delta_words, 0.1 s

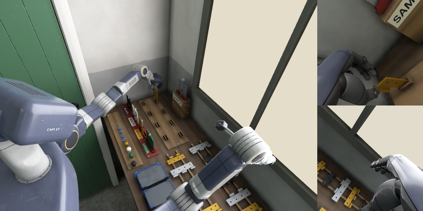R 300 579 355, 0 100 0, 83 0 55, 96, tips 15 -12 123, 21 106 124, 4 106 125, -13 107 122, -28 104 102. L -18 761 1048, -11 94 33, -91 4 -42, 20, tips 15 -29 124, 24 -64 125, 6 -64 125, -10 -40 66, -22 -40 59. Base. Camera 1749, 0 66 75, 100 0 0

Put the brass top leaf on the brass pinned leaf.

R right 1 tipaway 0 L right 1 down 4 away 1 open 1t500500500i500500501m500500500r500500499l500500499
